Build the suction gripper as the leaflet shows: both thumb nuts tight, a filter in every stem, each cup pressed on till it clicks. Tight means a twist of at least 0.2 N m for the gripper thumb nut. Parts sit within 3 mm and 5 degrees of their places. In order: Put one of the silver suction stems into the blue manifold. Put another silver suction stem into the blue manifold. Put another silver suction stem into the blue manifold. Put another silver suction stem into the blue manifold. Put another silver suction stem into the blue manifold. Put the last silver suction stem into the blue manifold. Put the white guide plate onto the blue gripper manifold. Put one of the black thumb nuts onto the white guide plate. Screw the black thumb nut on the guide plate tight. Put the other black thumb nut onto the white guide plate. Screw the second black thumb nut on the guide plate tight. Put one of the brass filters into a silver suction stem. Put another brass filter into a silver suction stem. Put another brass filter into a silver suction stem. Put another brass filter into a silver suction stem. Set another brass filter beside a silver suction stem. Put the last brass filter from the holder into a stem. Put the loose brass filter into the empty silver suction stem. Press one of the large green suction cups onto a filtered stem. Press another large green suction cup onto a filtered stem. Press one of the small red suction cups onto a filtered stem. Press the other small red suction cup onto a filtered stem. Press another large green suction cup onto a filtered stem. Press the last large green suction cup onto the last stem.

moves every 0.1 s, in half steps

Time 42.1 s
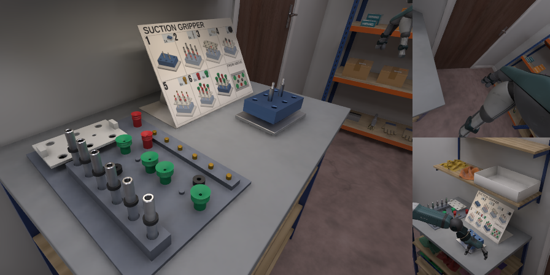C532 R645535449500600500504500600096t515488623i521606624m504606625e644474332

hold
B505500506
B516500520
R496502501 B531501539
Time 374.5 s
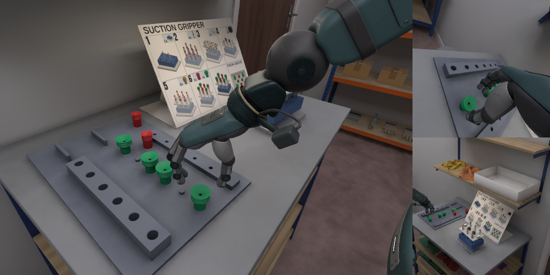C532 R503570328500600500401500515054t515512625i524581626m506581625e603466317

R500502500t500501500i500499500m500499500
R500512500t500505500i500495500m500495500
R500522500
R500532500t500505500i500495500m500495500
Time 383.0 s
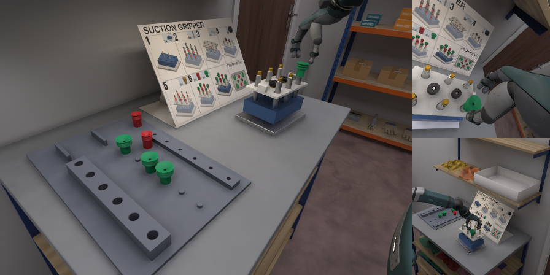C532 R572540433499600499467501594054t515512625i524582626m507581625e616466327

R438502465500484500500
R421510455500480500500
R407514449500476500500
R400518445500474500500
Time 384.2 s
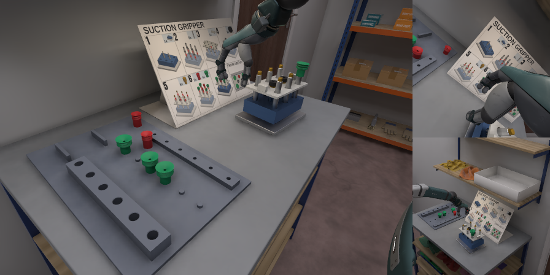C532 R517551403500600499426501568054t515513625i524582626m507581625e602468331

R398530441501478502500
R398530441501478502500
R398530441501480502500
R398528441501480502500
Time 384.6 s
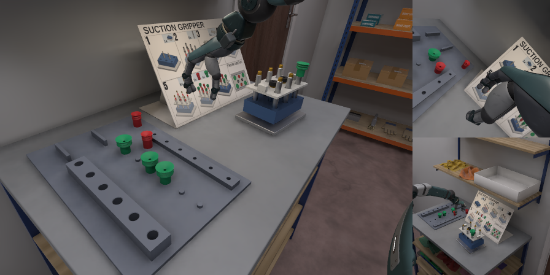C532 R497557392500600500417500556054t515513625i524582626m507581625e592472334

R398528441500480500500
R398526441500482500500
R398526441501482502500
R401524442501484502500
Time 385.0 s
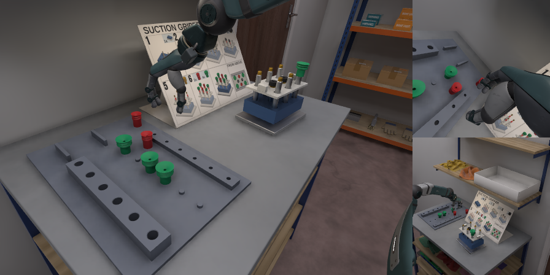C532 R477562381501600500410501544054t515513625i524582626m507581625e578479335

R403526444501484502500
R413526447501486502500
R428524456501490502500
R448520469501492502500
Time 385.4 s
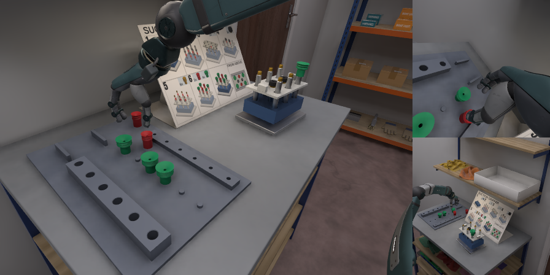C532 R459567371501600500406501535054t515513625i524582626m507581625e566487335

R466520481
R482514488
hold
R499500498
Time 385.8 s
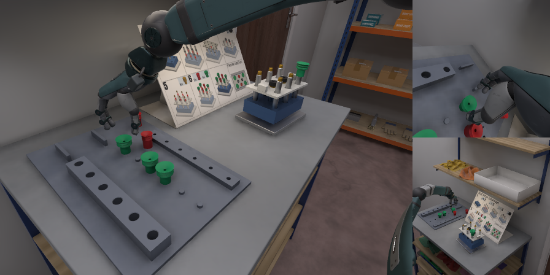C532 R455570368500600500406500533054t515513625i524582626m507581625e563490335

R500500500500500500500
hold
hold
R500510500t500505500i500495500m500495500
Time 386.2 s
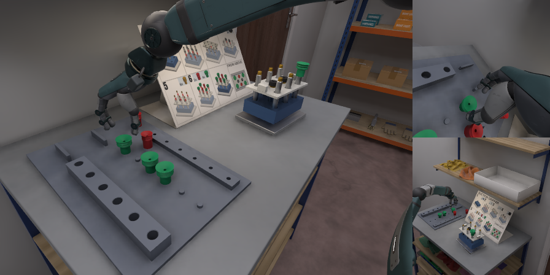C532 R455570368500600500405500533054t515513625i524582626m507581625e563491335

R502522499
R500534500i500495500m500495500
R500536500t500504500i500494500m500495500
R500532500t500504500i500495500m500495500
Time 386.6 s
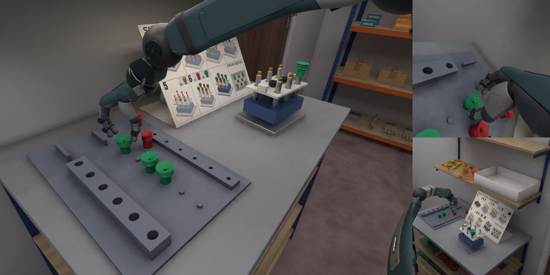C532 R455576368500600500405500533043t515517625i524576626m506575625e561492335

R500522500t500504500i500494500m500495500
Rt500505500i500494500m500495500
Rt500505500i500494500m500495500
R501500502t500505500i500494500m500495500
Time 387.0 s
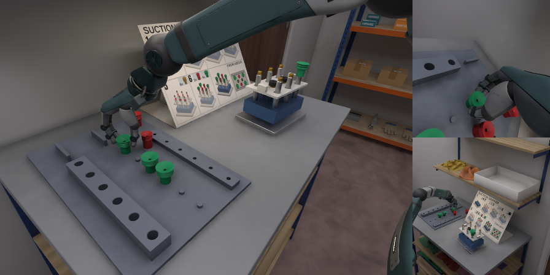C532 R455579368500600500405500533032t515522625i524569626m506569625e560493335

Rt500502500i500498500m500499500
Rt501511497i499495498m500496498
Rt502522494i498491497m499492497
Rt502527491i498487496m499488495
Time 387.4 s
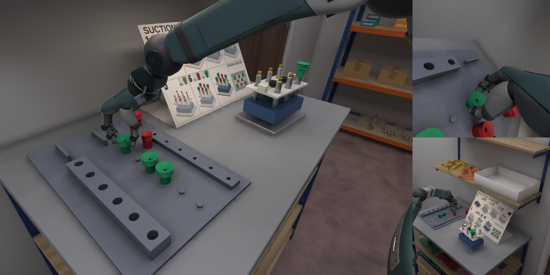C532 R455579368500600500406500533029t516524624i524568625m506568625e560493335

hold
R500498500t502526492i498486496m500487496
R500492500t502525492
R502482499
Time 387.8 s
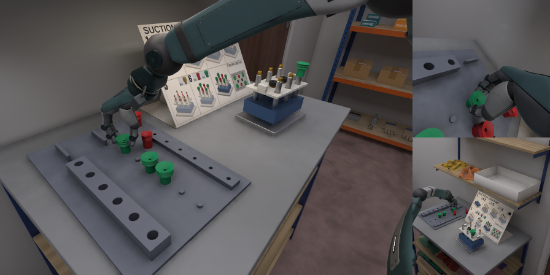C532 R455579368500600500406500533028t516525624i524567625m506568625e560493335

R505468503
R513456509500502500500
R532448526500506500500
R553446541500510500500
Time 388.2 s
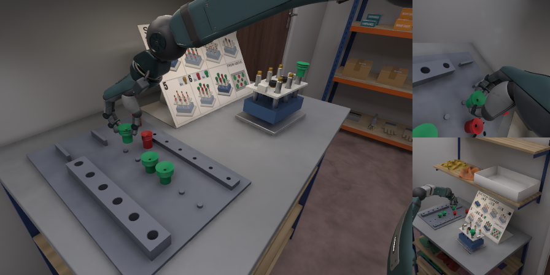C532 R458571370500600500406500534028t516525624i524567625m506568625e565489335

R571452555500514500500
R582460564500516500500
R588466569499516498500
R590470570499518498500
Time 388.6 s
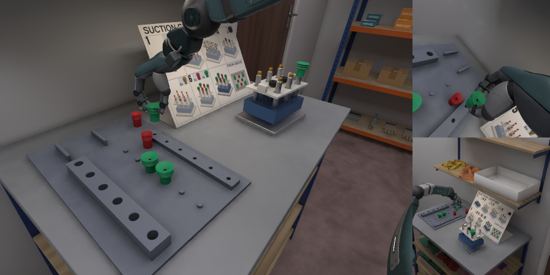C532 R474562382499600500410499544028t516525624i524567625m506568625e576480336

R592472570499518498500
R592472570500518500500
R592472570500520500500t501525492i498486496m500487495
R592472570499520498500
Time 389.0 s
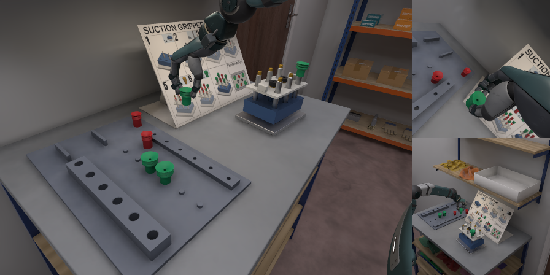C532 R492556396499600500417499556028t516525624i524567625m506568625e588474336

R593470572499520498500
R593468572499520498500
R591466572500522500500
R591468572499522498500
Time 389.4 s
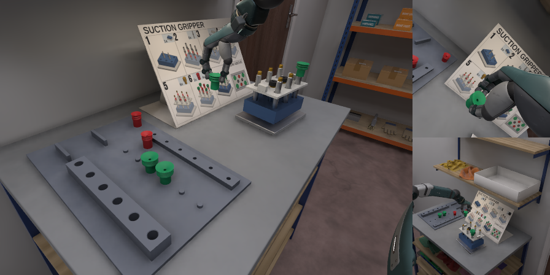C532 R510549410499600500427500568028t516525624i524567625m506568625e597471336

R591468572499522498500
R593468574501522498500
R595470573502522499500
R595474571502522499500
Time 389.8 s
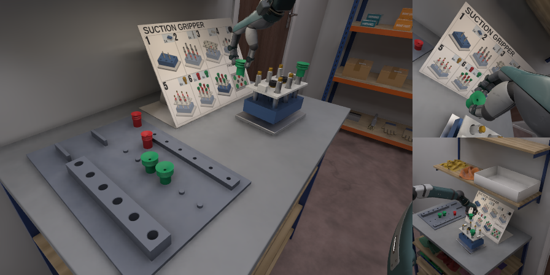C532 R529543424500600500438500579028t516525624i524567625m506568625e603469336

R596478569500522500500
R598480568499522498500
R597484564499522498500
R591488560500520500500
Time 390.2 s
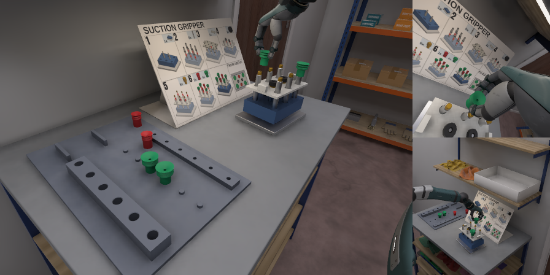C532 R547539437500600500452500587028t516525624i524567625m506568625e607469338

R576494549502518499500
R561498539502512499500
R543500528499508498500
R530502517500506500500
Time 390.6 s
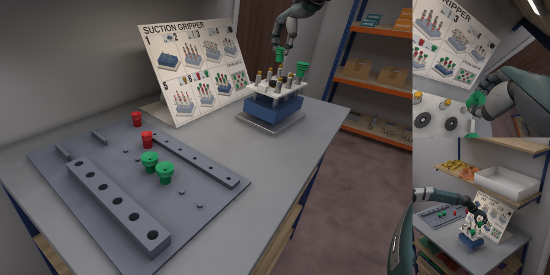C532 R560538445500600500460500592028t516525624i524567625m506568625e609469340

R515502508
hold
hold
hold
hold
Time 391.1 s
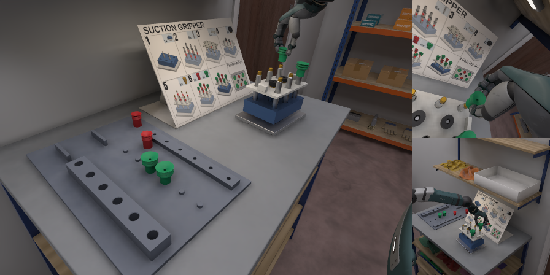C532 R562538446500600500462500592028t516525624i524567625m506568625e610469340

R501510502499500498500
R501520502498498499500
R501524502
R500522500
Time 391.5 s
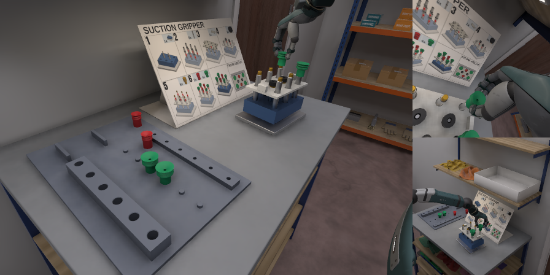C532 R562542446501600499461501592028t516525624i524567625m506568625e609470342

R500520500500500500500
R500520500
R500518500
R500520500
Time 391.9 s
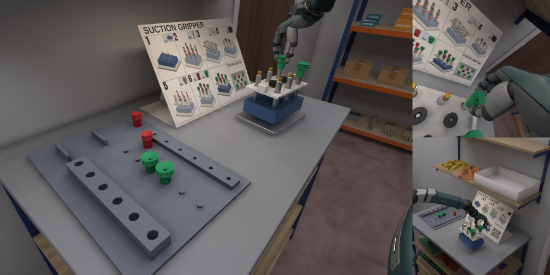C532 R562545446501600500461501592028t516525624i524567625m506568625e609470342

R500520500
R500518500
R500506500
R500496500
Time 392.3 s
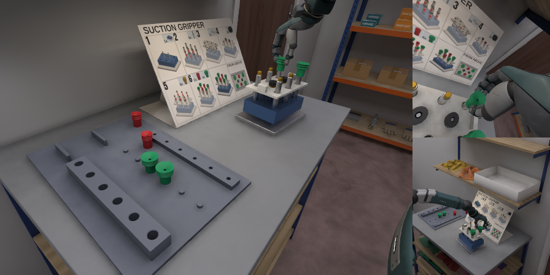C532 R562546446501600499461501592028t516525624i524567625m506568625e609470343

R500494500
hold
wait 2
Rt500513497i499493499m500493498
Rt500501500i500499500m500499500
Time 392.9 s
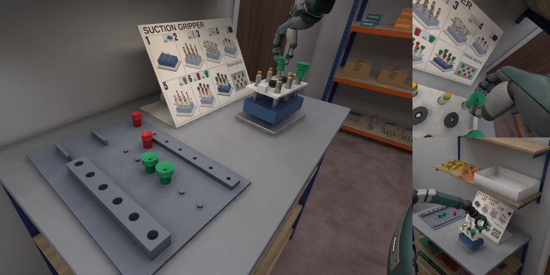C532 R562546446501600499461501592028t516525624i524567625m506568625e609470343

Rt500498500i500502500m500502500
Rt500496500i500504500m500504500
Rt500493499i500509499m500509499
hold
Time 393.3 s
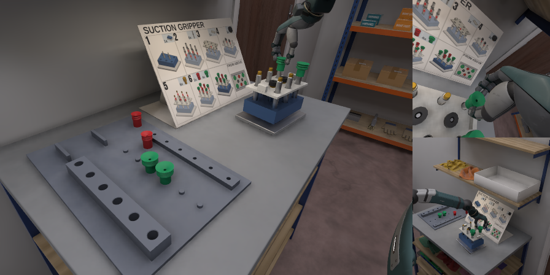C532 R562545446501600499461501592037t515520624i524572626m506573625e609470342

R500500500t500496500m500504500
Rt500499500
R500498500
R500492500t500501500
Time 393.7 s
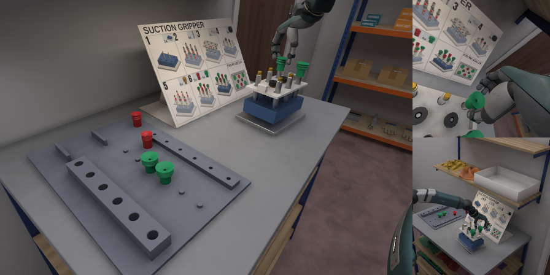C532 R562545446501600499461501592046t515516624i524577625m506577625e609470342

R500484500
R500476500
R495474495500498500500
R484480488500496500500
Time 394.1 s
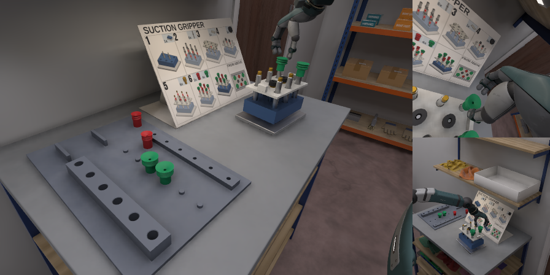C532 R561540446501600499460501592045t515517624i524577625m506577625e609470341

R466492476500492500500
R451502464500488500500
R435510452500484500500
R419516441500480500500
